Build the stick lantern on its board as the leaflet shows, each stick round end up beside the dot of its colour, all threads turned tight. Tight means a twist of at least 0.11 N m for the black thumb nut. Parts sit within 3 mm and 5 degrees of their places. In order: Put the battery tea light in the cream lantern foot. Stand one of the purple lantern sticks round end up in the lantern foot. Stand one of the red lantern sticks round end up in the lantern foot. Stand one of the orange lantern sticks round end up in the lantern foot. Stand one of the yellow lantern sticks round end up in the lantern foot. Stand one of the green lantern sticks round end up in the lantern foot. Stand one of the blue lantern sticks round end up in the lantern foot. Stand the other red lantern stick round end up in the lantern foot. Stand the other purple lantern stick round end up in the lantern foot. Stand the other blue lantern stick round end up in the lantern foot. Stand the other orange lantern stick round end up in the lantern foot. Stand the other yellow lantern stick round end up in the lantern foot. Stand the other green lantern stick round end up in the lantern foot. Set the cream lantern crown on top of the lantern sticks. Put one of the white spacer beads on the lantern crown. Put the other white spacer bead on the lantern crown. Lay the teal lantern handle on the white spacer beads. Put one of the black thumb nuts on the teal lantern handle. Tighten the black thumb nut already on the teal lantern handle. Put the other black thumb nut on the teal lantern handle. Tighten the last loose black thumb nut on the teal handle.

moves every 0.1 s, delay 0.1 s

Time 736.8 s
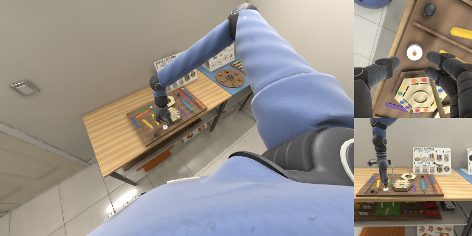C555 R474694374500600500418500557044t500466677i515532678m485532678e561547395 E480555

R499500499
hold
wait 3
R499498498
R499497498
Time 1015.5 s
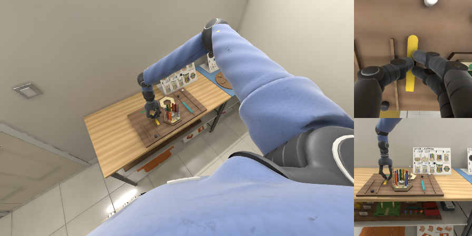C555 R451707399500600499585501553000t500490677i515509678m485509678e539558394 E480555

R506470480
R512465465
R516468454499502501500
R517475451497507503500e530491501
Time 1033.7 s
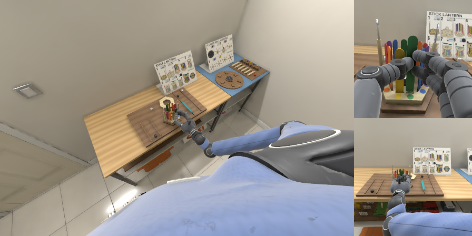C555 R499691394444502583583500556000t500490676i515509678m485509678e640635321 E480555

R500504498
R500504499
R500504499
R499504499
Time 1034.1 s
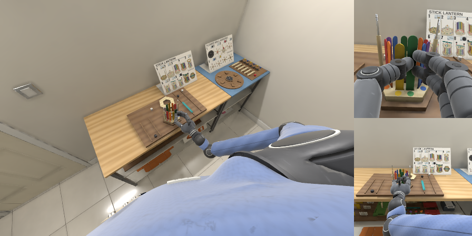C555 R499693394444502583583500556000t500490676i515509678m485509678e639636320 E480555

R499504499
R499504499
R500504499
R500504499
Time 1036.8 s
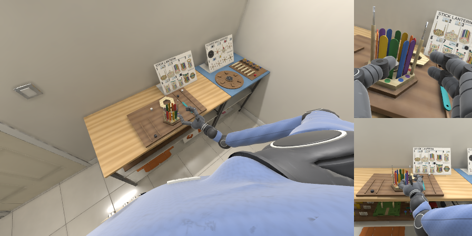C555 R513691397430509571568479570066t500454677i515543678m485543678e654612323 E480555

R516493510506486487500t500473500i500526500m500528500
R516493511506486487500t500479500i500521499m500521499
R515493512506486487500i500513499m500513499
R513493513507486487500t500493499m500506499
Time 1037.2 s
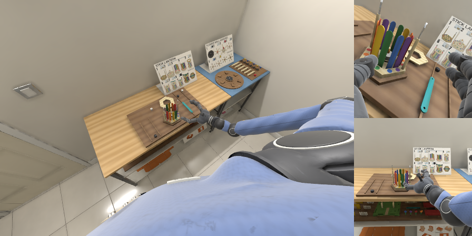C555 R519688401420517557547461579132t500422677i515576679m485577679e661597325 E480555

R511494515507486487500i500503500
R507495517507486487500t500498500e502477509
R502496518507487487500t500499500
R498497519507487487500t500501500
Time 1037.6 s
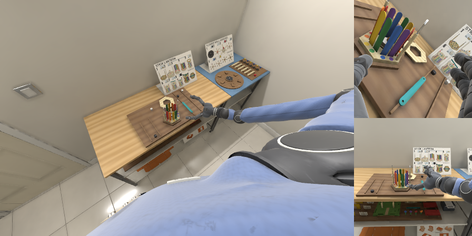C555 R524687408414528542522445581144t500415676i515583678m485582678e664586327 E480555

R494499518507487487500t500501500
R490499516507486487500
R488500514507486487500
R486500513507487487500
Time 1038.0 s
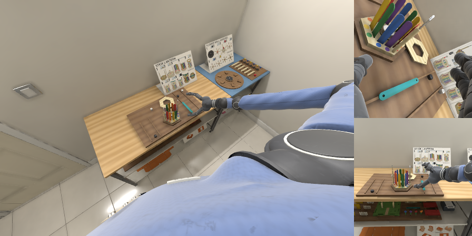C555 R522688416413540529495435575144t500416677i515583678m485582678e661582333 E480555

R486501512507487487500
R485501511507487487500
R484501511507487487500
R483501510506487487500
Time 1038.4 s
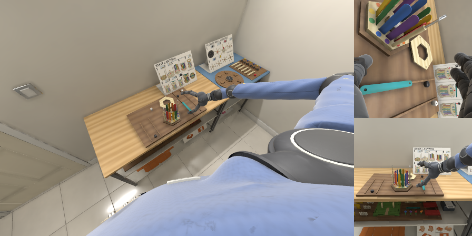C555 R516689421417554517468430564144t500416677i515583678m485582678e655582341 E480555

R482501510506487487500e475494529
R482501510507487486500
R482501509507487486500
R482502508506488487500
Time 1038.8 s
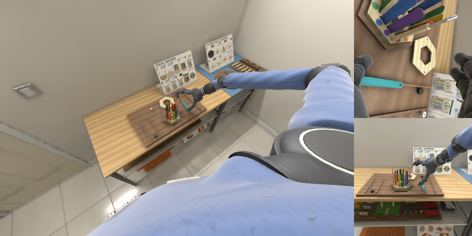C555 R509690426426567508444433548144t500416677i515583678m485582678e645579353 E480555

R482501508506488487500
R481502507506487486500
R481502508506487486500
R480502508505488486500
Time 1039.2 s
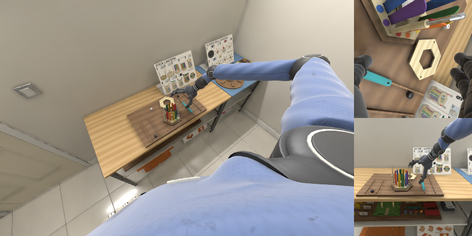C555 R502692429440580502424442529144t500416677i515583678m485582678e632577365 E480555

R480502508505488485500
R480503508505488485500e452489529
R480503508505488485500e449487528
R480503507505489485500e446488527
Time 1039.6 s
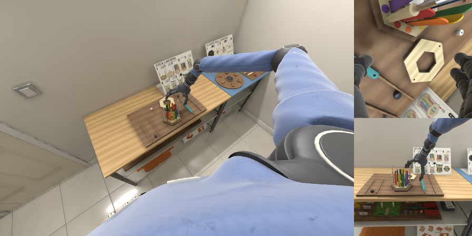C555 R494695433457590499410457510144t500416677i515583678m485582678e614573377 E480555

R479504507504489485500
R479504507504489485500
R479504508504490485500
R479506508503491485500
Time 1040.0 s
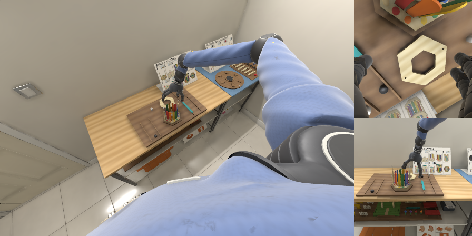C555 R487697437477597499403477491144t500416677i515583678m485582678e592568387 E480555

R479506508502492487500
R480507507502494490500
R483507506501497493500
R487507504501498496500
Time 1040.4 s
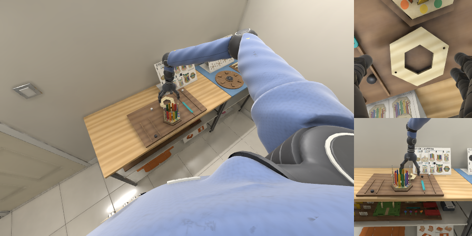C555 R479700441495600500402495479144t500416677i515583678m485582678e569566393 E480555

R491508502501499498500
R495508501
R498508499
R499505498
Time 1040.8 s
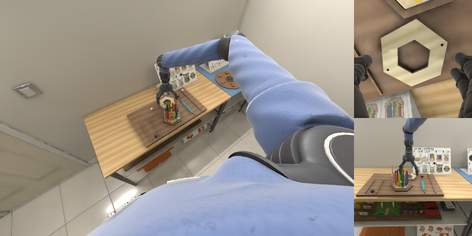C555 R475704443499600500403499477144t500416677i515583678m485582678e560569393 E480555

hold
R499499499
hold
hold
R500506499
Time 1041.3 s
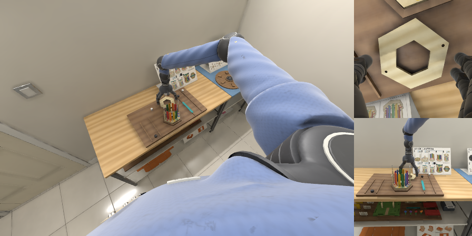C555 R475706443499600501403499477144t500416677i515583678m485582678e559570393 E480555

R500514500
R500514499
R500509499
R500504498
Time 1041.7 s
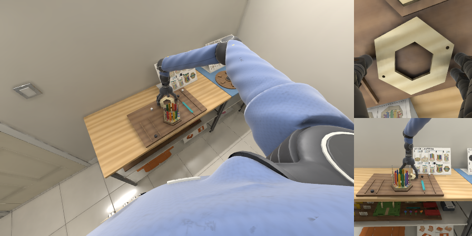C555 R475711443499600500403499477144t500416677i515583678m485582678e558573393 E480555

hold
hold
R499498499t500504500i500496500m500495500
Rt500505500i500495500
Rm500495500
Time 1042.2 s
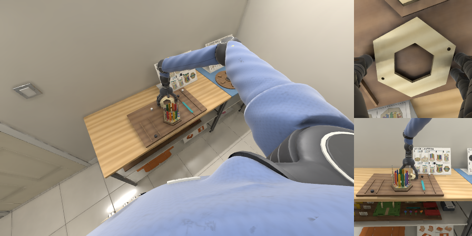C555 R475712443499600501403499477142t500417677i515582678m485581678e558574393 E480555

Rt500503500i500496500m500495500
Rt500502500i500496500m500495500
Rt500502500i500496500m500495500
Rt500499500i500496500m500501500
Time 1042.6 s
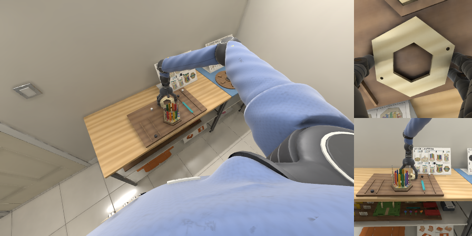C555 R475712443499600501403499477130t500422677i515575678m485574678e558574392 E480555

Rt500498500i500496500m500501500
Rt500504501i500499500m500497501
Rt500513502i500493501m500489501
Rt500522503i500488502m500483502
Rt500523502i500484502m500482501
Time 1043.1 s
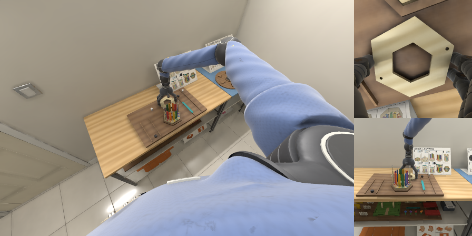C555 R475712443499600501403499477127t500423677i515573678m485573678e557574392 E480555

Rt500523502i500483502m500482502
R500495499
R500492499m500481502
R499486499
R499484498
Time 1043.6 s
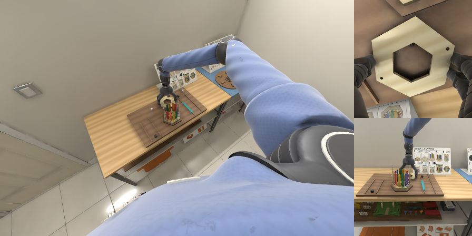C555 R475710443499600501403499477126t500424677i515573678m485572678e558573393 E480555

R500488499
hold
hold
R499498498
